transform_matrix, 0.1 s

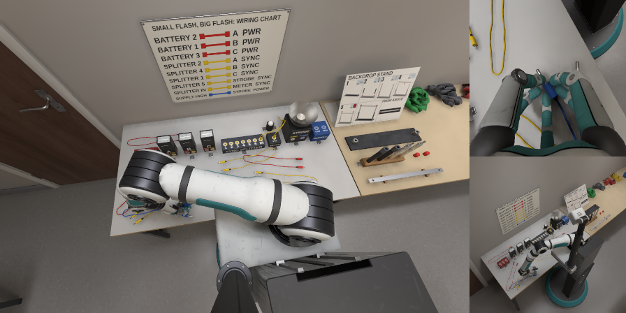R 253 371 783, 4 -57 -82, -6 82 -57, 26, tips 0 -20 145, 18 -6 145, 14 17 146, -14 16 146, -19 -6 145. Base. Camera 2 180 1741, 44 -8 -89, -17 -99 0
matrix: -0.997 -0.062 0.043 0.253 -0.076 0.817 -0.572 0.371 0.000 -0.574 -0.819 0.783; gripper: 0.026; thumb: 0.000 -0.020 0.145; index: 0.018 -0.006 0.145; middle: 0.014 0.017 0.146; ring: -0.014 0.016 0.146; little: -0.019 -0.006 0.145
base: 0.000 0.000 0.000

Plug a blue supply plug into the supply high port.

matrix: -0.997 -0.053 0.054 0.252 -0.076 0.700 -0.710 0.374 0.000 -0.712 -0.702 0.786; gripper: 0.023; middle: 0.012 0.016 0.145; ring: -0.011 0.015 0.145; little: -0.020 -0.006 0.145
